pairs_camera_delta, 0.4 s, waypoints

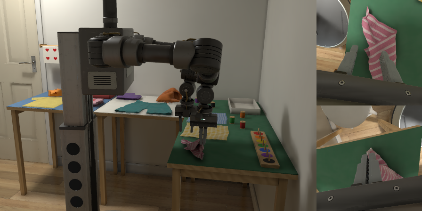R 190 154 1276, -1 97 25, -98 -5 17, 2. L 139 120 1483, -1 97 26, 98 6 -18, 44. Base. Camera 1332, 1 -97 -25

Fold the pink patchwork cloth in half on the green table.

R: position x=-22 y=-5 z=-9 rotation rx=+0.0 ry=-0.1 rz=+0.2 grip=-2 | L: position x=+0 y=+0 z=+0 | base forward=+0 left=+0 turn_left=+0.0
